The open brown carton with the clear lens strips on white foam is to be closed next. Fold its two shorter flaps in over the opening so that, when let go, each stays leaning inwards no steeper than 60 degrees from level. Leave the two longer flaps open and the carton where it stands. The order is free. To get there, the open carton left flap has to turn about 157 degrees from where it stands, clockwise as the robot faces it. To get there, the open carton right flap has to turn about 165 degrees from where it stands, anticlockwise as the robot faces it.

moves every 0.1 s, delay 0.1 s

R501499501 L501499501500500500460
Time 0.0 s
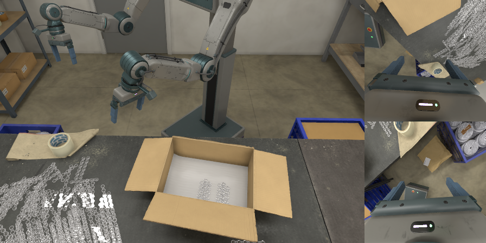C545 R362663509506597475414518549110e420647578 L447663421474596498438481424110e519650480

L503503502498499501460
L505509504496497502460
L509518508493494505500
R501498501 L513525512489491507500
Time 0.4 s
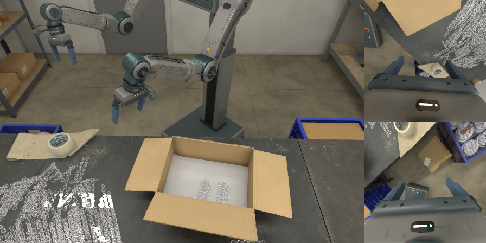C545 R362663509506597475414518549110e420647578 L448666422471596493441477423095e522654483

L517530515487490508460
L518532517486489509460
L520532519486489509460
L521531520486489509465
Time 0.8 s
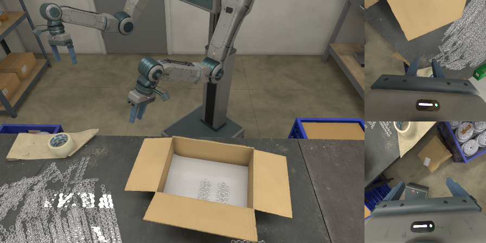C545 R362663509506597475414518549110e420646578 L454678428464589473455458421015e533667499

L522529520486489509500
L523528520486489509500
L525527520486489509500
L527526521486489509500
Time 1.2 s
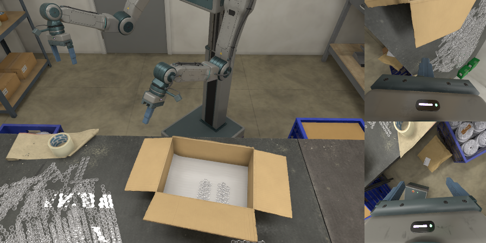C545 R362663509506597475414518549110e420646578 L462689435460579453471441425000e546676520

L528524521486489509500
L527523522487489509500
L523519519488491508500
L518516516491493506500
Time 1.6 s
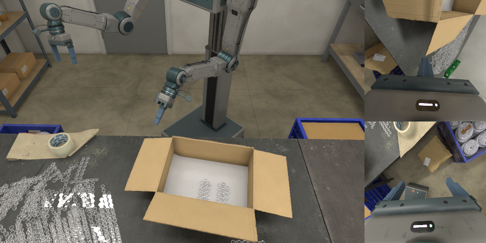C545 R362663509506597475414518549110e420646578 L470696442459567438486428432000e555678536

L511510510494496504500
L506505505497498502500
hold
hold
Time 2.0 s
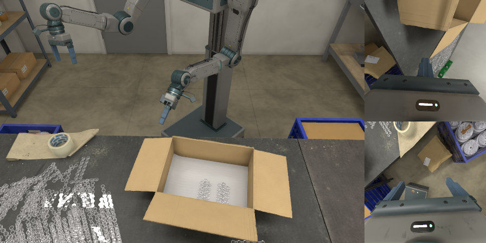C545 R362663509506597475414518549110e420646578 L474700445460560431493423437000e560678547

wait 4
L501498501
hold
hold
L501499499
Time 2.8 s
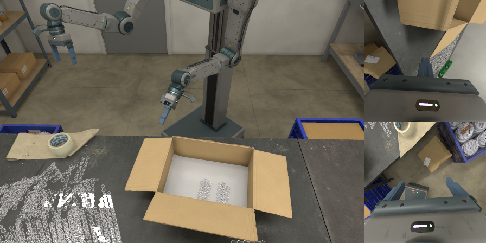C545 R362663509506597475414518549110e420646578 L474700445460560431493423437000e560678547

L498505492
L494512483
L490519474
L487524469
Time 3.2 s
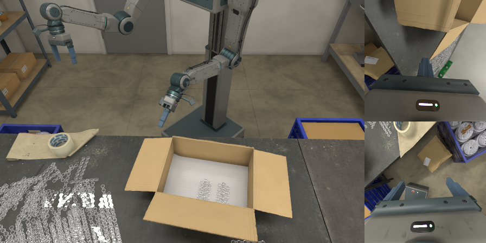C545 R362663509506597475414518549110e420646578 L472703441459560431493423437000e559678544

L485526467
L484526468
L486522473
L488517478
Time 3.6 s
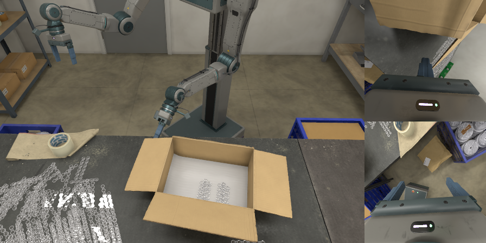C545 R362663509506597475414518549110e420646578 L467713429460560431493423437000e556678532

L489509484
L490501487
L490489493
L492480498
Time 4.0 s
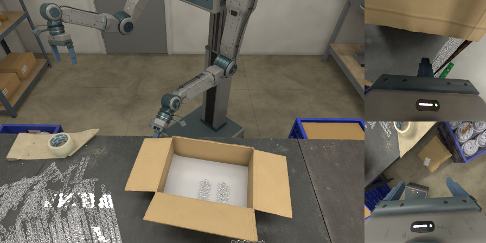C545 R362663509506597475414518549110e420646578 L462715423460560431493423437000e550677523

L493473501
L495470502
L498466501
L502461501500499500500
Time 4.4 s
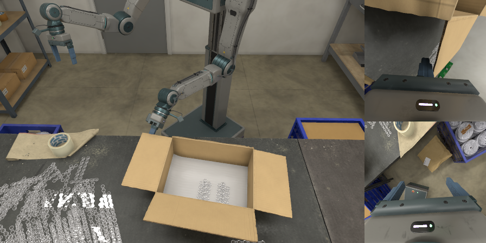C545 R362663509506597475414518549110e420646578 L460705423460560431493423437000e548677524

L509457499500498500500
L517454497500497500500
L526456495500497500500
L533460494501496499500
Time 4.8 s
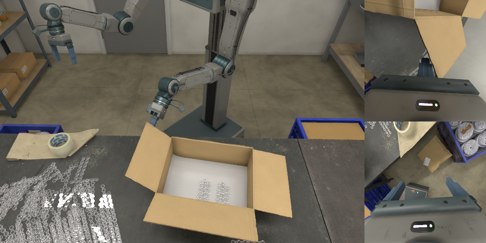C545 R362663509506597475414518549110e420646578 L465690422462560430495423436000e550677522

L540465493502496499500
L543469492503495498500
L546474491504495498500
L548479491505495498500
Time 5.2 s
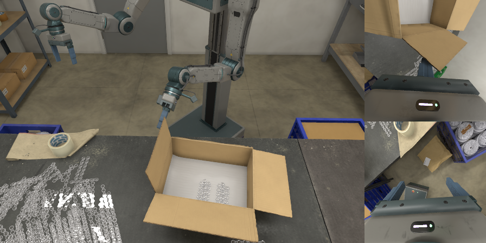C545 R362663509506597475414518549110e420646578 L477680420466563430497425434000e558677517

L551488491505495498500
L551498491505495497500
L548511491505495498500
L544522492504496498500
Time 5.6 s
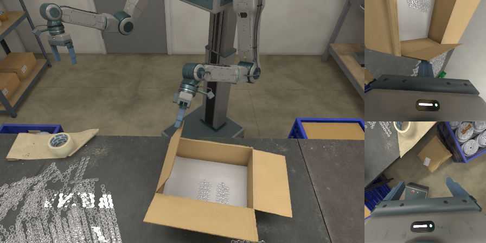C545 R362663509506597475414518549110e420646578 L495677417472568432499429429000e575674506

L534525494503497499500
L524523497
L513514499
hold
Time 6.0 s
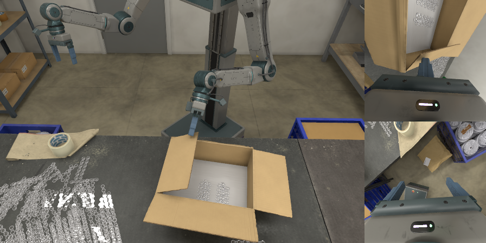C545 R362663509506597475414518549110e420646578 L507686415475571434500432427000e592669503

L501501501
hold
L500499501
hold
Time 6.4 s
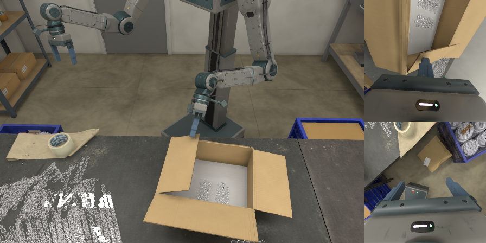C545 R362663509506597475414518549110e420646578 L507686415475571434500432427000e592669503

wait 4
L507491504499500498500
L518484507498502495500
L535482510496504490500
L550486512495506485500
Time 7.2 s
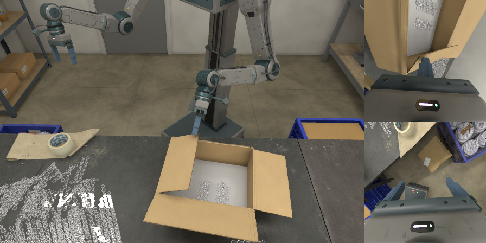C545 R362663509506597475414518549110e420646578 L513683416478571433495430428000e599666502

L558492511494507482500
L560498510494508481500
L559503509494508481500
L558506508494508481500
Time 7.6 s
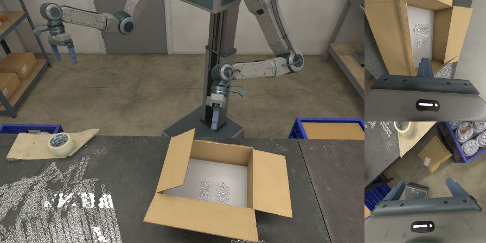C545 R362663509506597475414518549110e420646578 L531681420486570430475429434000e616657499

L558508508493508481500
L558510507493508480500
L558511507493508480500
L558513506494508480500
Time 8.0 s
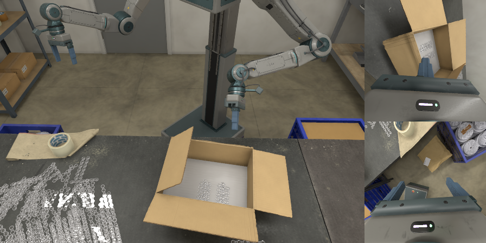C545 R362663509506597475414518549110e420646578 L554685422496566425449434445000e640632495

L559515505494508481500
L560517503494507481500
L559519502494507481500
L556520500494507483500
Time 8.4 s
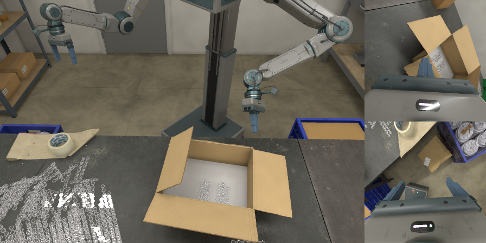C545 R362663509506597475414518549110e420646578 L576692423504560420430445455000e649614492

L546519498495505487500
L534516497497503492500
L519510498499501496500
hold
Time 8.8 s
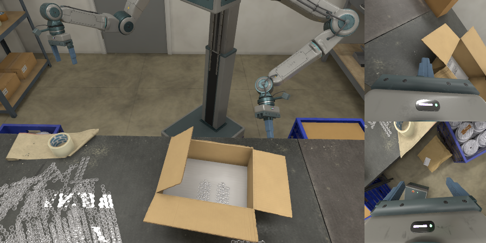C545 R362663509506597475414518549110e420646578 L589698422506556417421452461000e651611494

hold
hold
hold
L499505492
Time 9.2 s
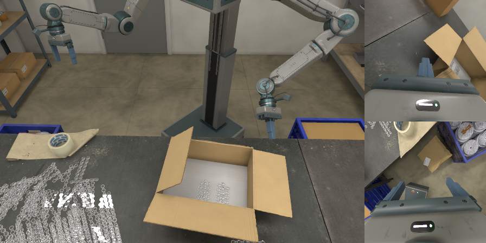C545 R362663509506597476414518549110e420646578 L590699422507556417421453461000e651611494

L498513482
L499520472499499500500
L500523467
L501523466500499500500
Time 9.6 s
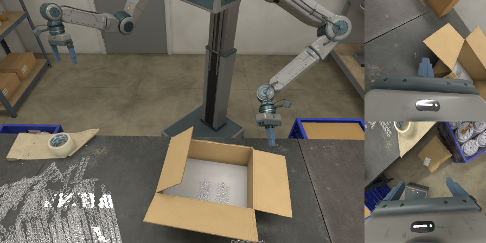C545 R362663509506597475414518549110e420646578 L589705413508555417421452461000e648623499

L502521469500499500500
L502516473
L502511478
L503497485
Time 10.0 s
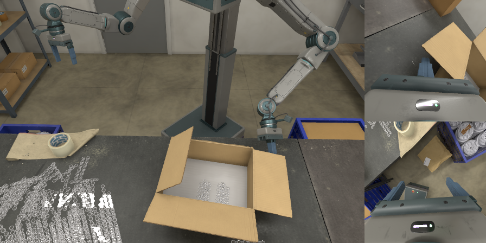C545 R362663509506597476414518549110e420646578 L590712403508556417422453460000e643631500

L504484493
L504474498
L504471500
L501467501
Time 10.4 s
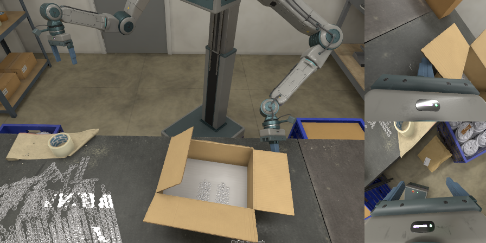C545 R362663509506597476414518549110e420646578 L592706400508556417422452460000e645624493

L498464502500499500500
L491459503500497500500
L484457504500496500500
L475457505501495500500
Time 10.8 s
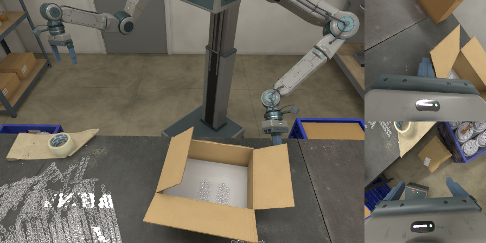C545 R362663509506597476414518549110e420646578 L590694401510556417422452459000e646610484

L469460507502494500500
L463465508503493500500
L459469509503493500500
L456475510504493501500
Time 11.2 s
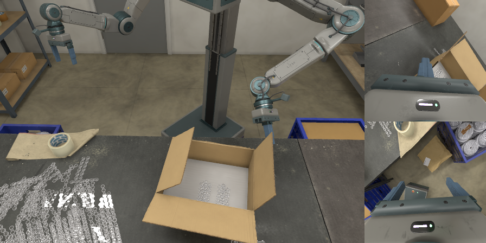C545 R362663509506597476414518549110e420646578 L576680403517558421426454450000e642607477

L453480510504493501500
L451490510504493502500
L449499510505493502500
L452512509504494502500
